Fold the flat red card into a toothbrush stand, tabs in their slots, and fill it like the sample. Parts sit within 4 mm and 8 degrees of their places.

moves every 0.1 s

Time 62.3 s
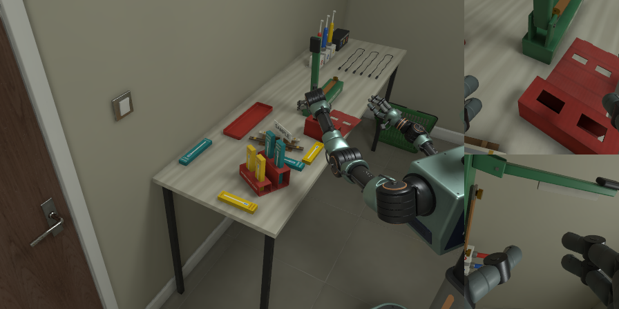C538 R664745657433476570487411457036t500473646i512527647m488526647e729769540 L597742645520562576597495478115t500566646i512434647m488435647e602726525

R510538532489505498500 L533512505509519502500
R509537531488505498500 L528519503507516502500
R509534528489505497500 L520523500504511502500
R508529524490505497500 L512521498502507502500
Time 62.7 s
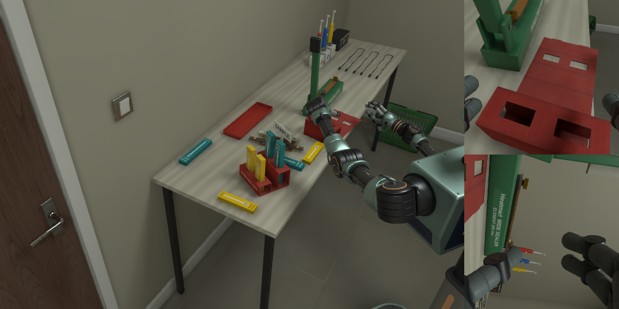C538 R668759669437488577482406471036t500473646i512527647m488526647e726764547 L608749647534556576591500459115t500566646i512434647m488435647e604727525

R505517513494503499500 L506513497501504501500
hold
hold
hold
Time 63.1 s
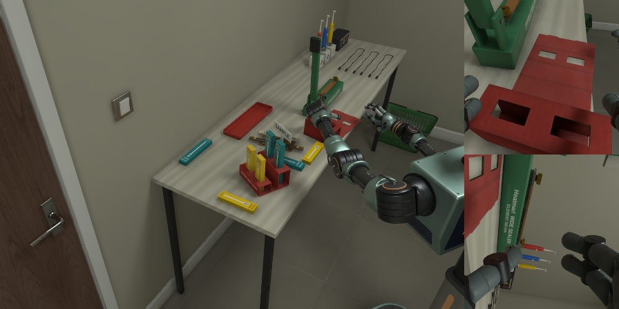C538 R669764673439493579480405476037t500473646i512527647m488526647e724762549 L609753647536556575590501456115t500566646i512434647m488435647e604728525

hold
hold
L499508497500499501500
L499515496
L500517496
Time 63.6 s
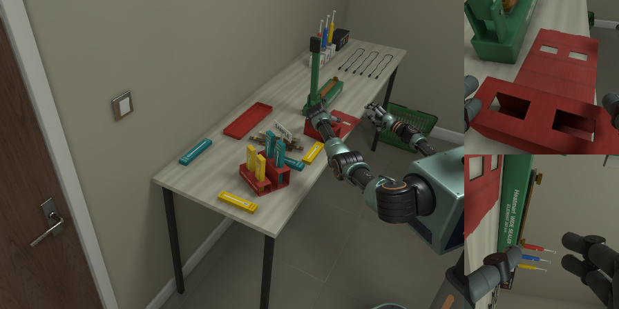C538 R669764673439493579480405476037t500473646i512527647m488526647e724762549 L609757647535556575590502456115t500566646i512434647m488435647e604729525

L499512497
L500509497
L500506496
L499506495500500499500
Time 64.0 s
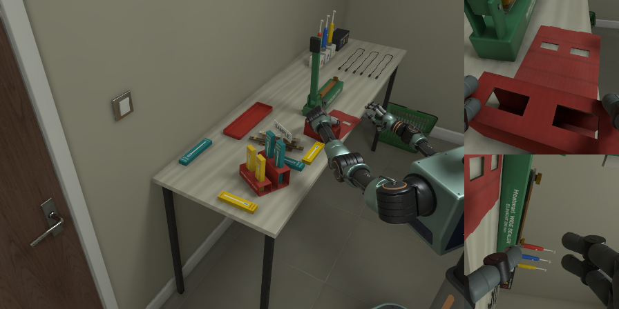C538 R670764673439493579480405476037t500473646i512527647m488526647e724762549 L609759646534555576590504456116t500566646i512434647m488434647e604731524

L496505494500500497500
L494505492499500495500
L492505489499501494500
L491507487500501493500
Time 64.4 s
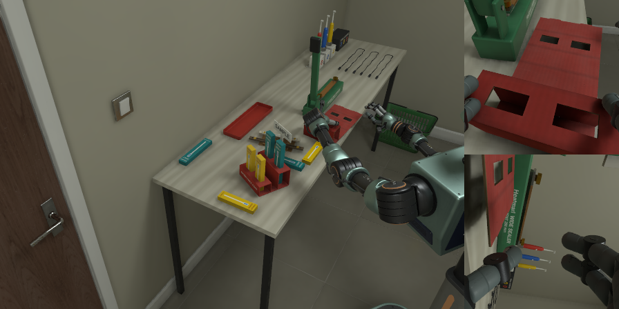C538 R670764673439493579480405476037t500473646i512527647m488526647e724762549 L607759644537552577590501456115t500566646i512434647m488434647e603735522

L491509487500501492500
L492510489499501493500
L494512491498501494500
L497512494
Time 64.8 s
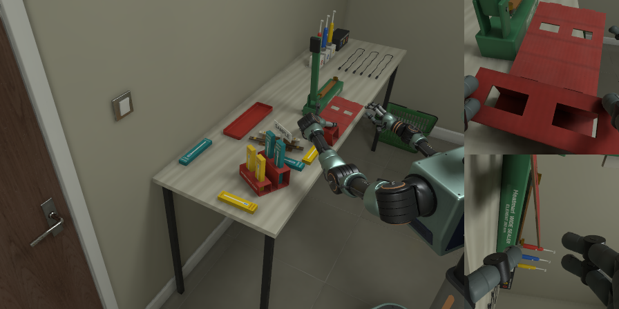C538 R670764673439493579480405476037t500473646i512527647m488526647e724762550 L604758641541547578589497455116t500566646i512434647m488434646e601740519

Lt500501499
hold
hold
R494499505500501498500t500505500i500495500m500494500 Lm500502501
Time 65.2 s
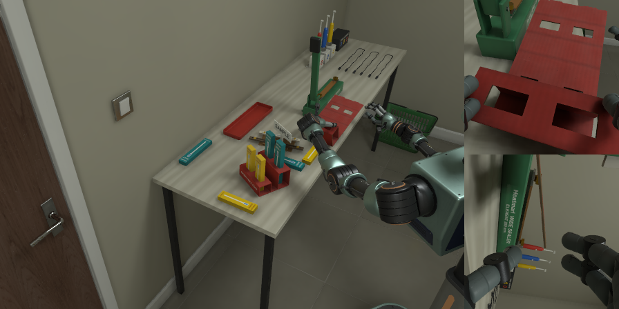C538 R669764673439493579480405476036t500473646i512527647m488526647e724762550 L604758640541547578589497455116t500567645i512434647m488434646e601740519

R488498510500501497500
R485498512t500505500i500495500
R486500511t500505500i500495500m500494500
R489500509t500505500i500495500m500494500 Lt500500501
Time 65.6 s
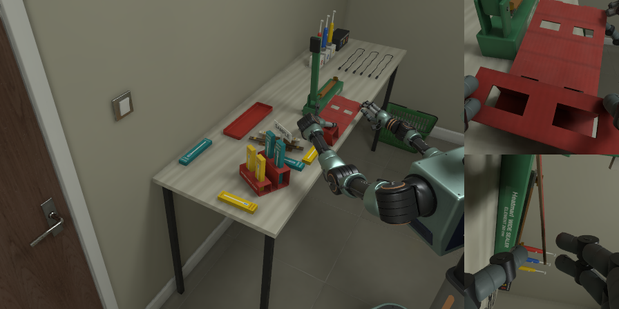C538 R664763678439494579478405476023t500479646i512520647m488519647e719757554 L604758640541547578589497455116t500567645i512434647m488434647e601740519

R492500506t500505500i500495500m500494500
R497500503t500505500i500495500m500494500
R499500501t500505500i500495500m500494500 Lm500502500
Rt500505500i500495500m500494500
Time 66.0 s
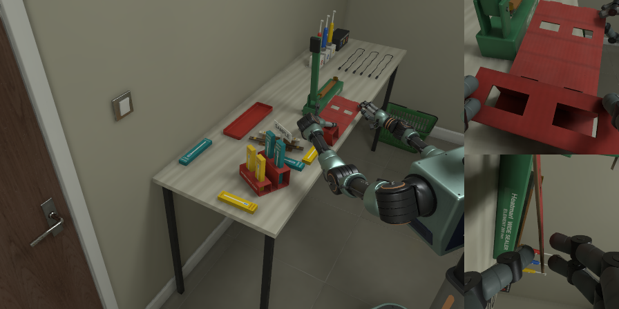C538 R662763679439494579478405476011t500485646i512515647m488512647e717755556 L604758641541547578589497455116t500567646i512434647m488434646e601740519

Rt500505500i500495500m500494500
Rt500505500i500495500m500494500
Rt500505500i500495500m500494500 Lm500503501
Rt500505500i500495500
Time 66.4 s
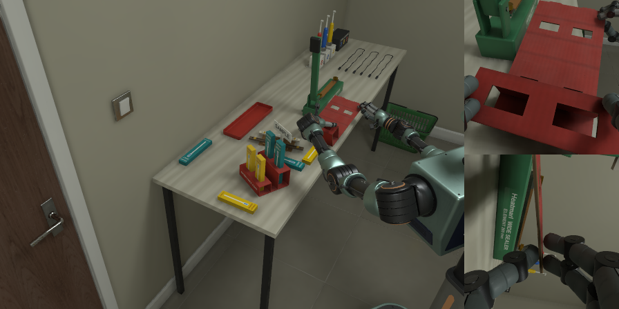C538 R662763679439494579478405476001t500490646i512509647m488507648e717755556 L604758641542547578589497454116t500567646i512434647m488434646e601740519

Rt500500499i500495500m500499499 Lm500503502
Rt500505498i500497499m500494498
Rt500514493i500491496m500487494
R499501501t500523488i500486492m500481491
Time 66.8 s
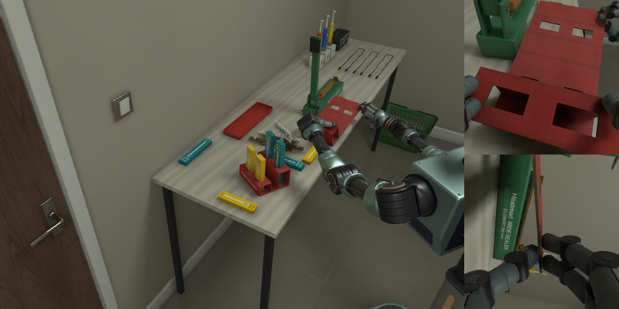C538 R662763679439494579478405476000t500491646i512507646m488506647e717755556 L604758640541547578589497455116t500567646i512434647m488434647e601740519

R499502502t500525486i500484491m500480489 Lt500500499m500503501
Ri500484491m500479489
hold
R500500500
hold
R500499500501500499500 Lt500499501
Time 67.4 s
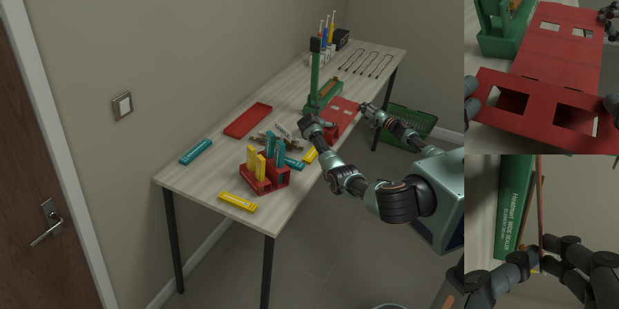C538 R662764679439494579478405476000t500492645i512507646m488506647e716754557 L604758640541547578589497455116t500567645i512434647m488434647e601740519

R499497499505500496500 L502512498
R498494498510500491500 L503512499m500503501
R496492497516499486500 L504512501496500500500
R494492495520499482500 L506513503496500501500
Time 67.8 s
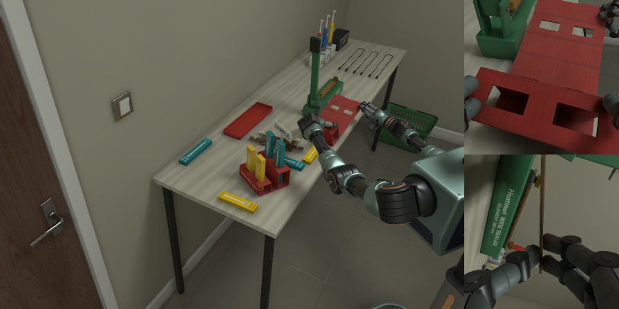C538 R662761678438490578467413463000t500492645i512507646m488505647e716754557 L604758641541548578589498455116t500567645i512434647m488434647e601740519

R493493493522500481500 L507513503496499501500
R492494492523500480500 L506513503496499502500
R492496491523500480500 L506514503496499502500
R492497491522500481500 L506514502496499502500
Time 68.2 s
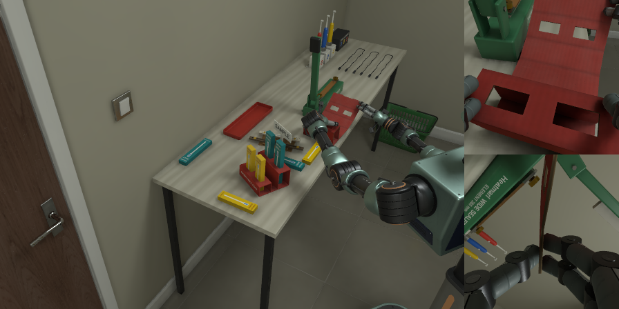C538 R659759676434484574446443439000t500492645i512507646m488505647e716754556 L607759644537551578590502456116t500567645i512434647m488434647e603737521

R491498490522499481500 L506514502497499503500
R491499490523499480500i500482491m500482490 L506514502497499504500m500504501
R491500490523500480500 L505513501497500505500
R490499488524500479500 L504513500497500505500
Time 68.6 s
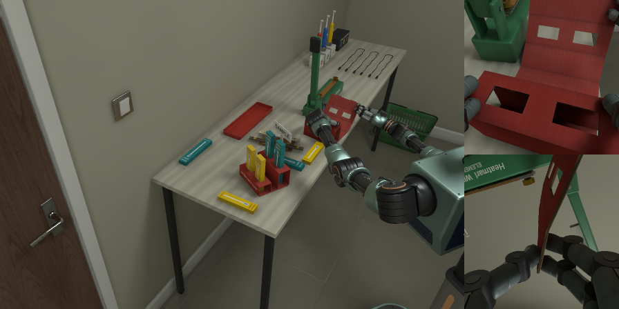C538 R656759672428480567435482426000t500492645i512509646m488504647e716754557 L609760646534553578590506457116t500567646i512434647m488434647e605735523

R488496485526500477500 L502512499
R486495483528500475500
R485497483529500474500 Lm500503500
R485499484529500475500i500479489m500484491
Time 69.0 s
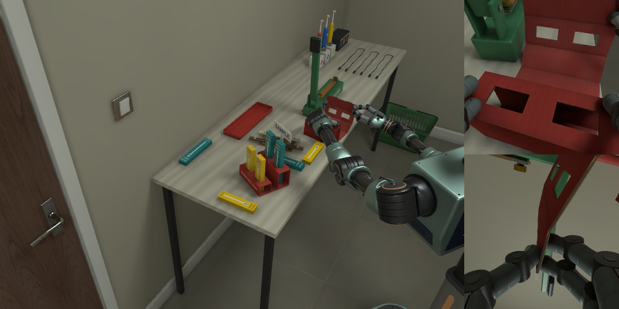C538 R650756665421481559439535429000t500492645i512509647m488503646e716757554 L609760646533554577590507457116t500567645i512434647m488435647e605733523

R486499485528500475500
R487500486528500475500
R488501487528500476500
R488503487528500476500 Lt500499500m500503501
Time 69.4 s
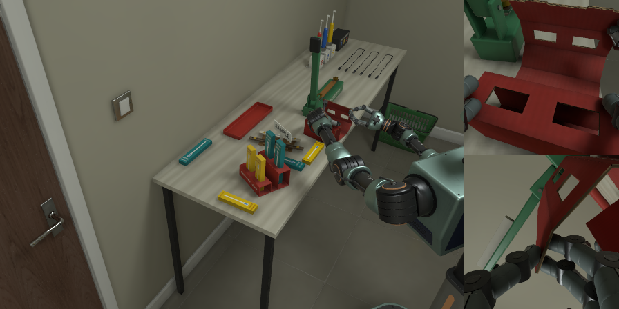C538 R644757658416488552459578453000t500492645i512510647m488503646e716759552 L609760646533554577590507457116t500567645i512434647m488435646e605733523

R489505488526500477500
R490506489526500478500
R490507490527499477500 Lt500499501
R491509490527499477500
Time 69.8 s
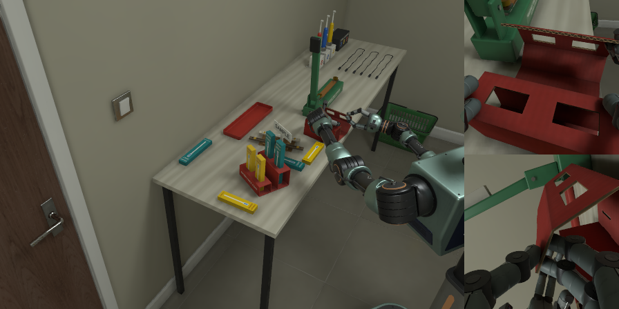C538 R640760654413497549490599487000t500492645i512510647m488503646e715762549 L609760646533554577590507457116t500567645i512434647m488434646e605733523

R492510491526500477500
R492510492526500477500t500523487i500476488m500485492
R493511493526500477500
R494512494527499477500
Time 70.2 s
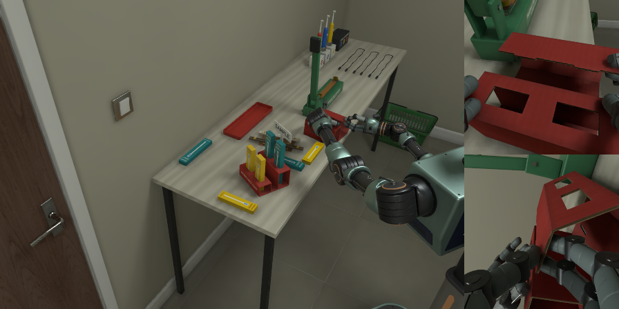C538 R638764650413507549519596520000t500492645i512510647m488503646e714764546 L609760646533554577590507457115t500567646i512434647m488435646e605733523

R494513494527499477500
R495513495527500477500 Lt500499500
R496513496526500477500 Lm500503502
R497512497525499478500
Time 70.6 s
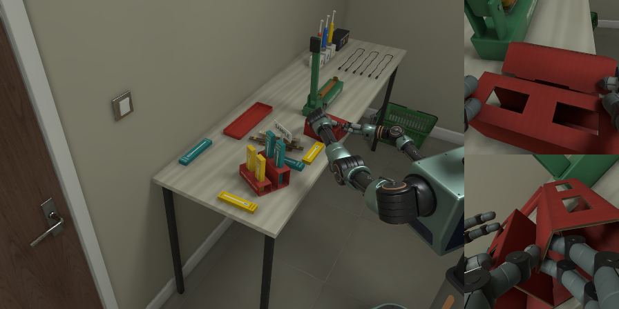C538 R635771648418516554550566556000t500492645i512510647m488503646e712767542 L609760646533554577590507457115t500567646i512434647m488434646e605733523

R498511498524499479500
R498510498524500479500
R498510498526500478500
R497510498525500478500 Lm500502500
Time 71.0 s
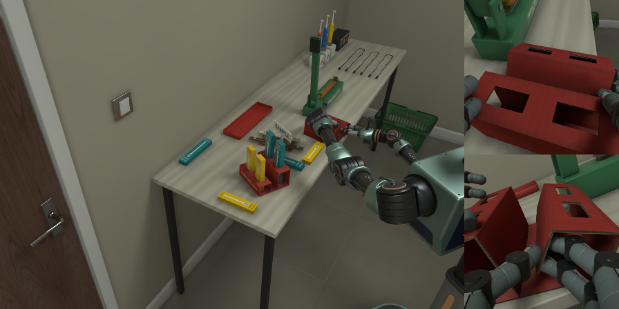C538 R635775647423520561564524573000t500492645i512510647m488504646e710769538 L609760646532554577590507457115t500567645i512434647m488435647e606734523

R498509498522500480500
R498506498519499483500
R498504499514499488500 Lm500502500
R499502499509500492500
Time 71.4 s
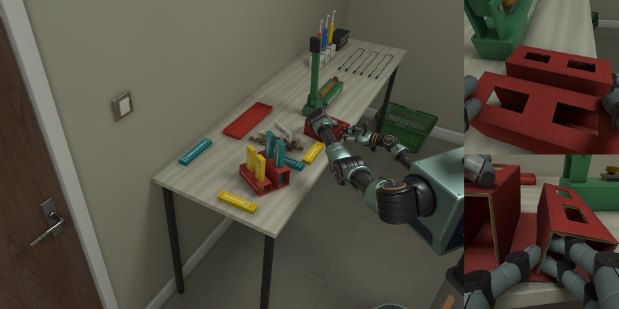C538 R634778647428521566565487575000t500492645i512510647m488504646e708770535 L609760646533554577590507457116t500567645i512434647m488435647e605733523

R499501500505500495500
R499500500502500498500
hold
hold
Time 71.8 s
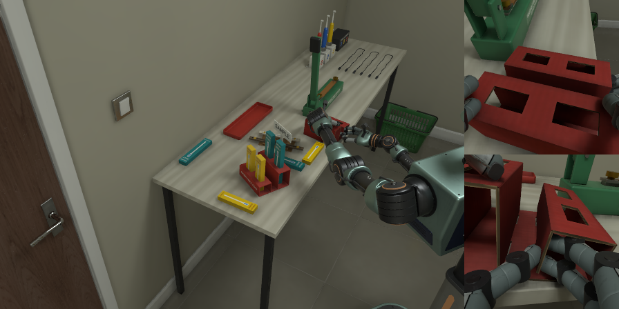C538 R634779646429521567565482574000t500492645i512510647m488504646e707770534 L609760646533554577590507457116t500567645i512434647m488434646e605733523

Ri500476487m500486493
hold
R499500500501500499500
R499500499502500498500 Lm500502501
R499500499503500497500
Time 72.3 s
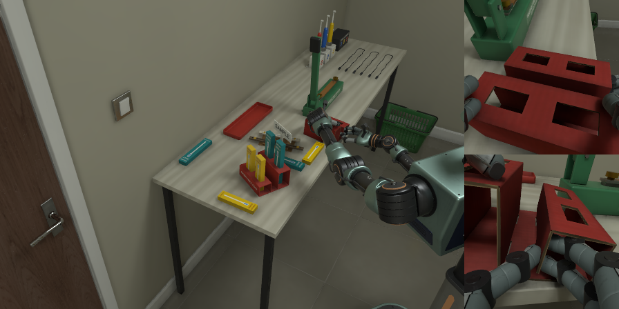C538 R634779646429521567565482574000t500492645i512510647m488504647e707771534 L609760646533554577590507457116t500567645i512434647m488434646e605733523

R499500499 Lt500499501
hold
R499500500501499499500
hold
